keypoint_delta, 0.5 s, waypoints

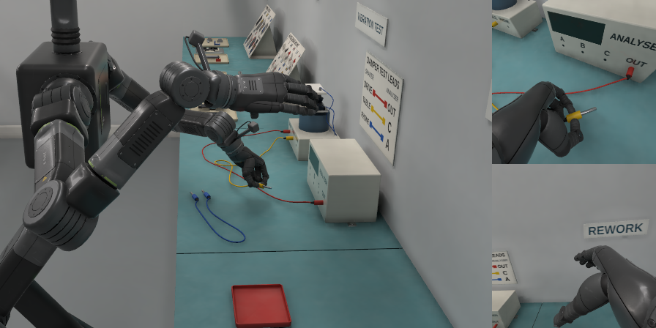R 77 339 1148, 42 61 67, 90 -39 -21, 96, tips 15 -12 123, 21 106 124, 4 106 125, -13 107 122, -28 104 102. L 58 762 1698, 24 86 -44, -58 -24 -78, 2, tips 18 -34 106, 18 -58 107, 7 -45 63, -10 -43 56, -22 -42 51. Base. Camera 823, 1 37 93, 100 -2 0

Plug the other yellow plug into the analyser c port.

R500500500 L570512494547501533523502531t500495497i501507496m500500500r500500500l501501501 B500500500
